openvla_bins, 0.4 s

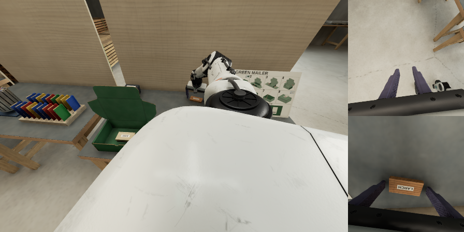R 181 -145 955, 13 45 88, -93 -26 27, 128. L -391 364 -51, -27 62 74, 28 -68 68, 40. Base. Head -70 44. Camera 1360, 0 -72 -70

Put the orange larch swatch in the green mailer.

128 128 128 128 129 128 175 128 128 128 128 128 128 79 128 128 128 128 128
